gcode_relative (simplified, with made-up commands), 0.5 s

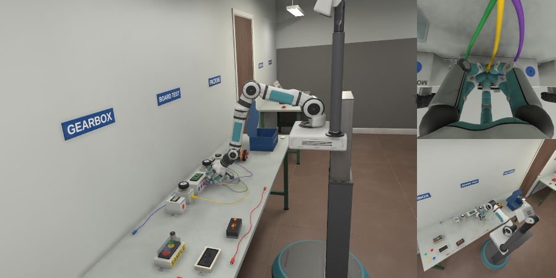R 682 112 50, 69 9 -72, 50 67 56, 6, tips 0 -15 145, 16 1 144, 5 6 141, -6 8 142, -4 -4 140. Base. Camera -27 1761 843, 37 -89 -28, -93 -36 -8

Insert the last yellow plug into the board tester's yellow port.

G91 G1 X2.6 Y-0.5 Z0.9 A-0.1 B-6.3 C-0.1 S0.0
M100 (index) -1.1 0.5 -1.0
M100 (middle) -0.5 -1.0 -1.0
M100 (ring) 1.0 -1.0 -1.0
M100 (little) 1.3 0.1 -1.1
